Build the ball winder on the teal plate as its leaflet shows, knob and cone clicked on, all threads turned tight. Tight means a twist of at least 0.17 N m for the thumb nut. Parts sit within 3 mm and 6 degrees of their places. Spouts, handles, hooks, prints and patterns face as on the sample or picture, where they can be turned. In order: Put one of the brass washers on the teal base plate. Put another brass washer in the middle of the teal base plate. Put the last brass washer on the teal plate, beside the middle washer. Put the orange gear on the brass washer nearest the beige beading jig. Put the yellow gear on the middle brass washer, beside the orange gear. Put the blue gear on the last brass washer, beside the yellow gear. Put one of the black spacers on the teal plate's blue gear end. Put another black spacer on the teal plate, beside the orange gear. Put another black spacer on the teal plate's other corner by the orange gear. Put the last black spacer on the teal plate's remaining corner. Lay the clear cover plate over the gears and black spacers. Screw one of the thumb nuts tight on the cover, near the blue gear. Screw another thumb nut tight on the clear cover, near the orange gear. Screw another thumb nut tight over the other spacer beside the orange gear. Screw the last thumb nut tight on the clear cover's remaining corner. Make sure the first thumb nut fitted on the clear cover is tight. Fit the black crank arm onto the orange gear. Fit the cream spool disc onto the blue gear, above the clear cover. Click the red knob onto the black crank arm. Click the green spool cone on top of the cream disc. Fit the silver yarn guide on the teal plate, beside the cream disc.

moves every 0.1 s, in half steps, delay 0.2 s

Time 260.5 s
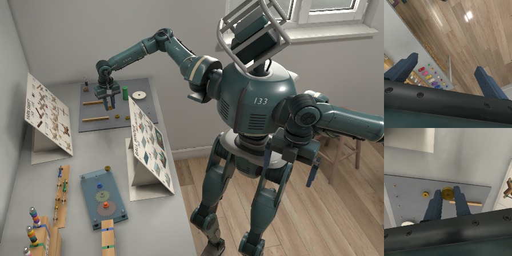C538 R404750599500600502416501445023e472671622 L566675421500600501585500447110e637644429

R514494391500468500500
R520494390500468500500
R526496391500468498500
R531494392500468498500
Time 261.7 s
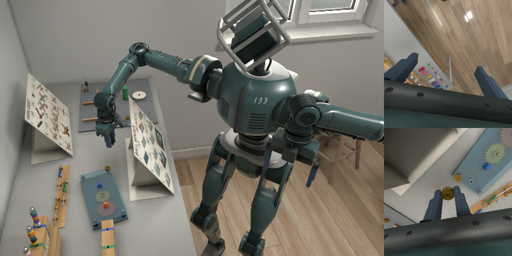C538 R419747530500600501472501404023e446677599 L566675421500600501585500447110e637644428

R531494394500468500500
R531494392500468500500
R532498392500468500500e471512401
R533504394500468500500
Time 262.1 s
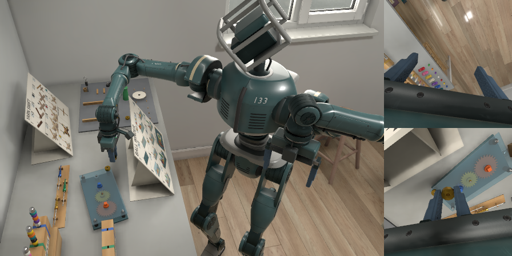C538 R425746507500600501495501400023e437682582 L566675421500600501585500447110e637644428

R531516396498466500500
R532532402498468498500
R528556415498468500500
R520576430500468500500
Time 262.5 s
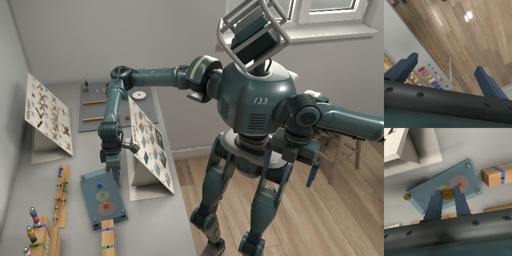C538 R432749485501600501519501402023e432685561 L566675421500600501585500447110e637644429

R513590454500470500500
R508590473498472500500
R502576490498478500500
R500554498498486500500
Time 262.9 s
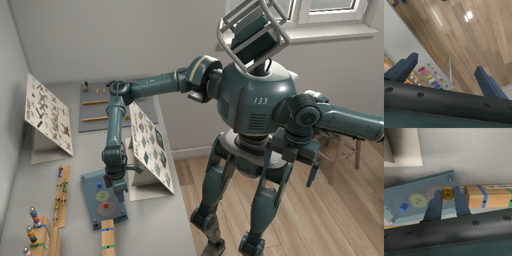C538 R435765472501600502540501408023e433692545 L566675421500600501585500447110e637644429

R500528500
hold
hold
R500500502
